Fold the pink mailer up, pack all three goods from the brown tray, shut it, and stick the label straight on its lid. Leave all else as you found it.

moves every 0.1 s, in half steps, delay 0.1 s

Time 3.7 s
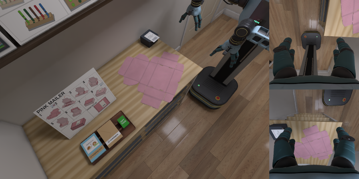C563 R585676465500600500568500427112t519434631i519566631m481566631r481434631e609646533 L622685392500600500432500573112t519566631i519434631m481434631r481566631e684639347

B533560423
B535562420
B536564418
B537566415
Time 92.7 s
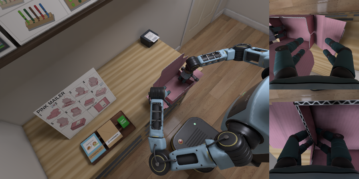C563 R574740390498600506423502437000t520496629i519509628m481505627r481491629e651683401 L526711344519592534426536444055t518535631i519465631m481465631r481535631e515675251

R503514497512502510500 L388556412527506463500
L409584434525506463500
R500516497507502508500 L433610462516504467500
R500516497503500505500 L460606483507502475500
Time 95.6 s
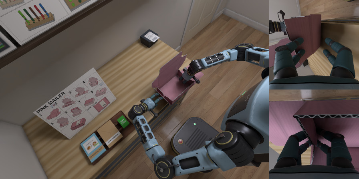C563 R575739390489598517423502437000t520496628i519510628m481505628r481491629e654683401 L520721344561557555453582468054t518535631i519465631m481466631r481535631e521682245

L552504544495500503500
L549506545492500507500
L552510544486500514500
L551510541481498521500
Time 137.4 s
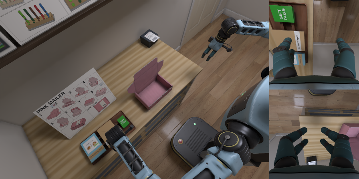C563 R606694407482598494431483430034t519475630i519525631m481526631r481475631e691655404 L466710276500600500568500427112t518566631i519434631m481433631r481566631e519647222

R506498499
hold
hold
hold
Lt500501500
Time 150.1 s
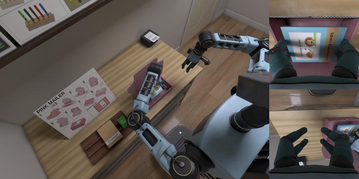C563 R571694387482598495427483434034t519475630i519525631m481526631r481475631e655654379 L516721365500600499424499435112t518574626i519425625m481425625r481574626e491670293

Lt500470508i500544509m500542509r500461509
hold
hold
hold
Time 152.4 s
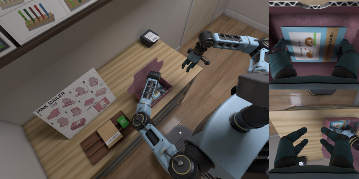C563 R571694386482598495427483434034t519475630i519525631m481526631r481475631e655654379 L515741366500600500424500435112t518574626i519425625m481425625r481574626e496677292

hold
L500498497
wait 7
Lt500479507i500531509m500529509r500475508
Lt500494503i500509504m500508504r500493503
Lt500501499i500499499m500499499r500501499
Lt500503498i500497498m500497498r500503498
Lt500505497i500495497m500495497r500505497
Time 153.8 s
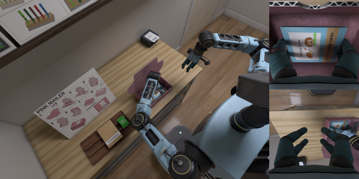C563 R571694387482598495427483434034t519475630i519525631m481526631r481475631e655654379 L515741366500600500424500435112t518576625i519423624m481422624r481576625e496677292

Lt500507496i500494496m500494496r500507496
Lt500507496r500506496
Lt500503498i500497498m500497498
Lm500499499
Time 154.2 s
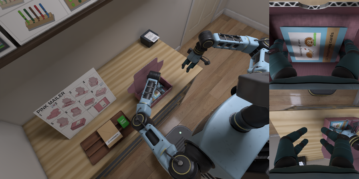C563 R571694386482598495427483434034t519475630i519525631m481526631r481475631e655654379 L515741366500600500424500435112t518583621i519417621m481417621r481582621e496677292

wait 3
L500496497
L500486497
L500476497
L500478497
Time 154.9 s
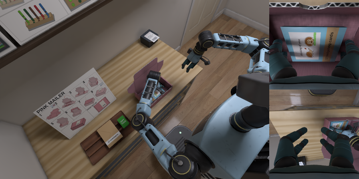C563 R571694387482598495427483434034t519475630i519525631m481526631r481475631e655654379 L515741366500600500424500435112t518583620i519416620m481416620r481583620e496676292

hold
hold
hold
L500492497t500501499
L500462497t500506497i500495497m500495497r500506497
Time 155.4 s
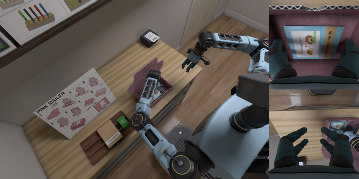C563 R571694387482598495427483434034t519475630i519525631m481526631r481475631e655654379 L515738366500600500424500435112t518583620i519416620m481416620r481583620e495676292

L499428494
L496404486
L489400473
L469412439500498500500
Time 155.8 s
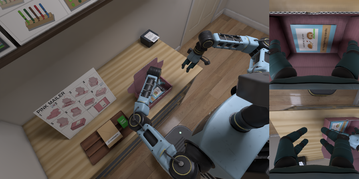C563 R571694387482598495427483434034t519475630i519525631m481526631r481475631e655654379 L515727365500600500424500435112t518589617i519411617m481412618r481589617e492673292

L448428409500494500500
L424454387498476499500
L406476381498458499500e424504390
L396490380497442500500
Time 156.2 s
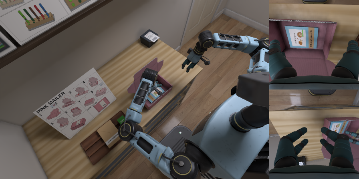C563 R571694386482598495427483434034t519475630i519525631m481526631r481475631e655654379 L506716351500600501428501430112t518589617i519411617m481412618r481589617e481672282

L394496383497438500500
L391496384497436500500
L392498382496434499500
L393502385497428497500
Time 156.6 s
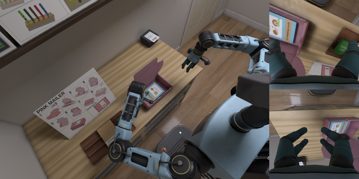C563 R571694386482598495427483434034t519475630i519525631m481526631r481475631e655654379 L488715332500600501457501410112t518589617i519411617m481412618r481589617e471672261

L393506388498422499500
L393508390497416500500
L395510392497412500500
L396510393497410500500
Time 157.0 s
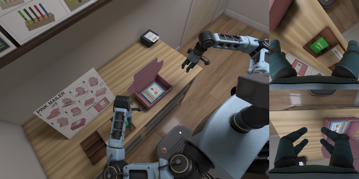C563 R571694386482598495427483434034t519475630i519525631m481526631r481475631e655654379 L470715314500600501501501400112t518589617i519411617m481412618r481589617e467670240

L398512394499412502500
L398512400499416502500
L400512414499424502500
L407514450499446502500
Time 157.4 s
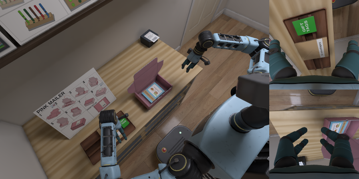C563 R571694386482598495427483434034t519475630i519525631m481526631r481475631e655654379 L455717299500600500544500410112t518589617i519411617m481412618r481589617e468664223

L418516487e495500516
L445514507
L471508510
L493504505
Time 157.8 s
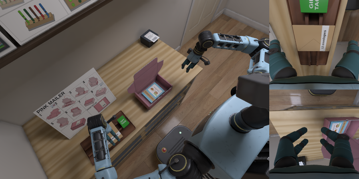C563 R570694386482598495427483434034t519475630i519525631m481526631r481475631e655654379 L440720294501600500564499423112t518589617i519411617m481412618r481589617e468663222

hold
hold
hold
hold
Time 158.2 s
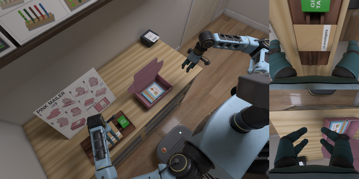C563 R571694386482598495427483434034t519475630i519525631m481526631r481475631e655654379 L440721294500600500564500423112t518589617i519411617m481412618r481589617e468663223

hold
hold
L503498500
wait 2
L501536493
L499572489500498500500
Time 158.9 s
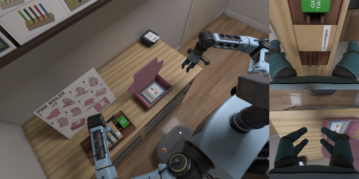C563 R571694386482598495427483434034t519475630i519525631m481526631r481475631e655654379 L440721294500600500564500423112t518589617i519411617m481412618r481589617e468663223

L499586486
L499572489
L501552493
L503538497
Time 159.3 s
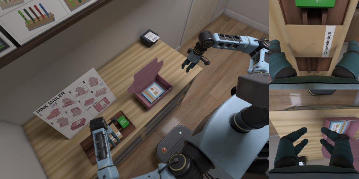C563 R571694386482598495427483434034t519475630i519525631m481526631r481475631e655654379 L439732293500600499564499424112t518589617i519411617m481412618r481589617e469666223

L503524497
L501512498
hold
hold
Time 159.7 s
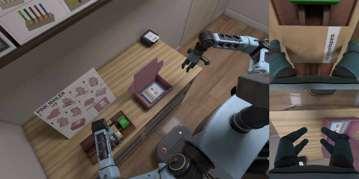C563 R571694386482598495427483434034t519475630i519525631m481526631r481475631e655654379 L439737293500600499564500424112t518589617i519411617m481412618r481589617e470668224

hold
Lt500496502i500507504m500507504r500495502
Lt500489506i500513508m500513508r500489506
Lt500489506m500513508r500489507
Lt500493504i500506504m500502501r500493504
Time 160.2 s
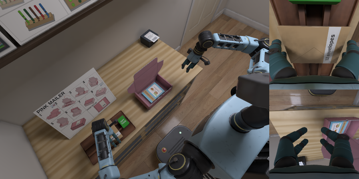C563 R571694386482598495427483434034t519475630i519525631m481526631r481475631e655654379 L439738293500600500564500424112t518585620i519416620m481417621r481585619e470668224

Lt500498501i500506503m500507503r500493504
Lt500489506i500521509m500522509r500479509
Lt500479509i500537512m500539512r500465512
Lt500479509i500537511r500464512
hold
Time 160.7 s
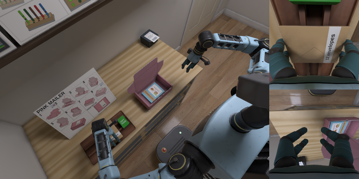C563 R571694386482598495427483434034t519475630i519525631m481526631r481475631e655654379 L439737293500600500564500424112t518580623i519422624m481422623r481580623e469668224

Lt500480508i500534510
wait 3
L503502497
L501500498
L501498498
L501494498
L501484498
L504470495
L511446486
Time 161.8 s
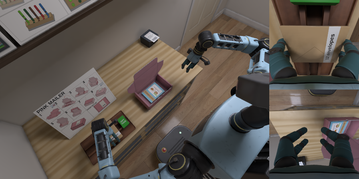C563 R571694386482598495427483434034t519475630i519525631m481526631r481475631e655654379 L439736293500600500564500423112t518579623i519423624m481423624r481579623e469668224

L520424475
L527408470
L529408467
L522432476
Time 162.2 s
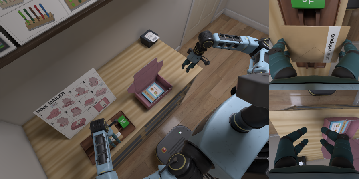C563 R571694386482598495427483434034t519475630i519525631m481526631r481475631e655654379 L442724289499600500564501423112t518579623i519423624m481423624r481579623e469662219

hold
hold
hold
L501498498
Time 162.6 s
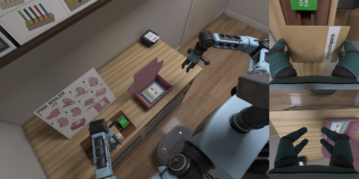C563 R571694386482598495427483434034t519475630i519525631m481526631r481475631e655654379 L444717287500600500564500424112t518579623i519423624m481423624r481579623e470658215

hold
L514498511500512500500
L536498535500536500500
L557498559500558500500
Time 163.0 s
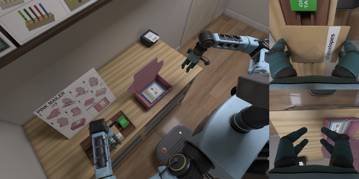C563 R571694386482598495427483434034t519475630i519525631m481526631r481475631e655654379 L445717288500600500562500422112t518579623i519423624m481423624r481579623e470658215

L567498572500572500500
L572498576500574500500
L574498578501576498500t500479509i500532510m500536510r500467511
L575498576501574498500
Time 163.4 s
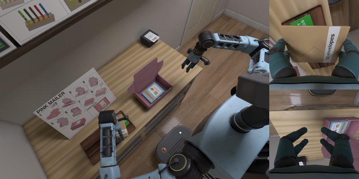C563 R571694386482598495427483434034t519475630i519525631m481526631r481475631e655654379 L456717300500600499527499404112t518579623i519423624m481423624r481579623e468663223

L572498576501574498500
L572500576503574500500e497522577
L572500576502574501500
L577498580502568501500
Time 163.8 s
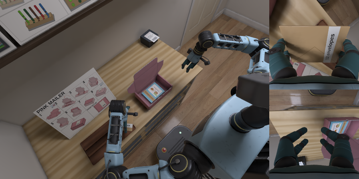C563 R571694386482598495427483434034t519475630i519525631m481526631r481475631e655654379 L468717313500600500484500401112t518578623i519423624m481423624r481579623e467669235

L586498585500558500500
L594500591501548498500
L598500595501542498500
L600500596503538500500
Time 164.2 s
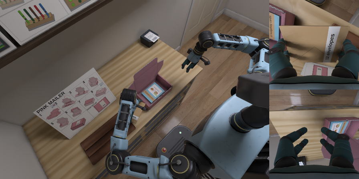C563 R571694386482598495427483434034t519475630i519525631m481526631r481475631e655654379 L482718327500600500452500412112t518578623i519423624m481423624r481579623e469672250

L601500595502538501500
L600500596502538501500
L598498595503540500500
L592502593503532500500
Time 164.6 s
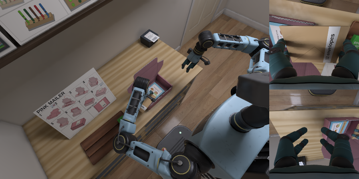C563 R571694386482598495427483434034t519475630i519525631m481526631r481475631e655654379 L499718344500600499433499425112t518578623i519423624m481423624r481579623e475674269

L579508587503522500500
L568516581
L560518579
L545518562
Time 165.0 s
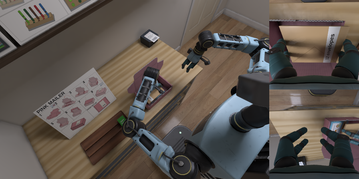C563 R571694387482598495427483434034t519475630i519525631m481526631r481475631e655654379 L512720359500600499424499435112t518578623i519423624m481423624r481579623e485673286

L524514540
L506510518
hold
hold
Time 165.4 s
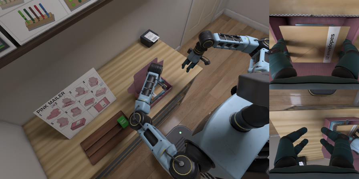C563 R571694387482598495427483434034t519475630i519525631m481526631r481475631e655654379 L516722366500600499424499435112t518578623i519423624m481423624r481578623e493672293

hold
hold
hold
hold
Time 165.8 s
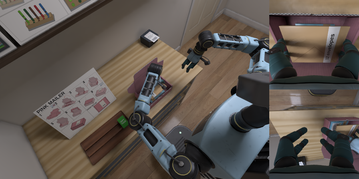C563 R571694387482598495427483434034t519475630i519525631m481526631r481475631e655654379 L516722366500600500424500434112t518578623i519423624m481423624r481578623e493672293

Lm500537510r500468510
L498498496
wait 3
L498518496500502500500
L495538496
L495556496
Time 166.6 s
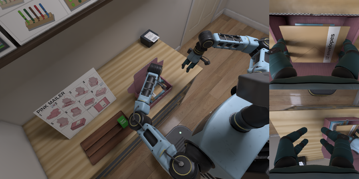C563 R571694387482598495427483434034t519475630i519525631m481526631r481475631e655654379 L516723366500600500424500435112t518578623i519423624m481423624r481579623e493672293

L497560497500502500500
L500558497
L500552497
L500542497
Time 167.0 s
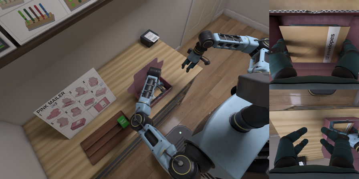C563 R571694387482598495427483434034t519475630i519525631m481526631r481475631e655654379 L515731366500600500424500435112t518578623i519423624m481423624r481579623e495675292

L500532497
L500518497
hold
hold
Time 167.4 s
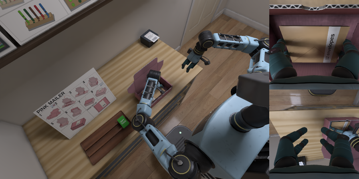C563 R571694387482598495427483434034t519475630i519525631m481526631r481475631e655654379 L515739366500600500423500436112t518578623i519423624m481423624r481579623e496677292

L500502497t500484507i500523508m500528509r500477509
Lt500495503i500508504m500509505r500493504
Lt500501499i500499499m500499499r500501499
Lt500503498i500497498m500497498r500503498
Lt500505497i500495497m500495497r500504497
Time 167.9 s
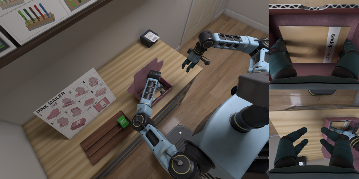C563 R571694386482598495427483434034t519475630i519525631m481526631r481475631e655654379 L515739366500600500423500436112t518580622i519421623m481421623r481580622e496678292

Lt500507496i500492496m500492496r500507496
Li500492495m500492495r500506496
Lt500503498i500496497m500496497r500504498
Li500499499m500499499r500501500
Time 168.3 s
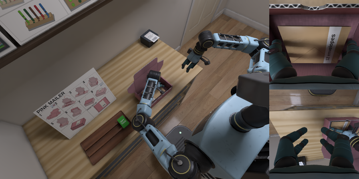C563 R571694387482598495427483434034t519475630i519525631m481526631r481475631e655654379 L515739366500600500423500436112t518588618i519413618m481413618r481587618e496678292

Lt500499500
hold
Lr500499500
L500496497e497492503
L500484497
L500474497
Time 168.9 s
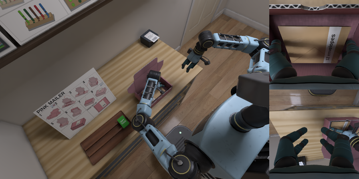C563 R571694387482598495427483434034t519475630i519525631m481526631r481475631e655654379 L515739366500600500423500436112t518585619i519413618m481413618r481587618e496677292

L501474496
L500484497
hold
hold
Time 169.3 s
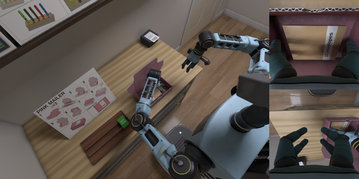C563 R571694386482598495427483434034t519475630i519525631m481526631r481475631e655654379 L515736366500600500423500436112t518585619i519413618m481413618r481586619e495676292

hold
L500462497t500488508i500513508m500513508r500488508
L498426493
L487402474t500489507r500488507
L475404449t500488507i500511507m500511507r500490506
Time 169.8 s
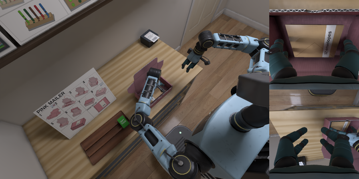C563 R571694387482598495427483434034t519475630i519525631m481526631r481475631e655654379 L515733366500600500423500436112t518581623i519418621m481418621r481582622e494674292

L451422417t500487505i500512506m500512506r500486506
L430442392t500487504i500512505m500512505
L410466379t500489501i500512503m500512503r500489503
L397482376t500489500i500513501m500513501r500487501e423494379
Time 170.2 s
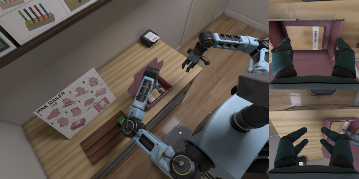C563 R571694387482598495427483434034t519475630i519525631m481526631r481475631e655654379 L509717355500600501423501436112t518563631i519433630m481433630r481566630e483673283

L390492375t500490499i500512500m500513500r500487500
L389496377t500489500i500511500m500511500r500489500
L389498377t500489500i500511500m500511500r500489500
L390500375t500495500i500511500m500511500r500489500
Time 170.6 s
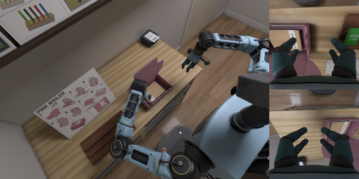C563 R571694386482598495427483434034t519475630i519525631m481526631r481475631e655654379 L491715335500600501423501436086t518550631i519447631m481448631r481552631e471672262

L393504375t500496500i500510500m500510500r500490500
L398508381497502500500t500496500i500504500m500504500r500496500
L404512425t500499500i500501500
L413516474t500492499i500511499m500511499r500489499
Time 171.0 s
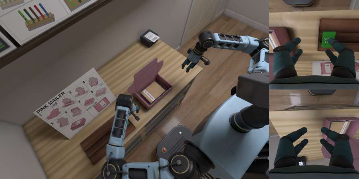C563 R571694386482598495427483434034t519475630i519525631m481526631r481475631e655654379 L475715318500600501423501436070t518543631i519457631m481458631r481542631e466667239

L439514505t500499500i500502500m500502500r500498500
L468510510t500491499i500513499m500513499r500487499
Lt500502500i500497500m500497500r500503500
hold
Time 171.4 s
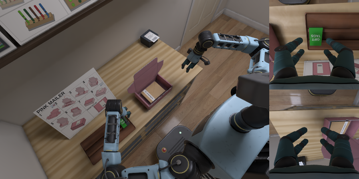C563 R570694387482598495427483434034t519475630i519525631m481526631r481475631e655654379 L462718313501600500423500436058t518538631i519464631m481464631r481536631e466666236

hold
hold
Lm500498500r500502500
hold
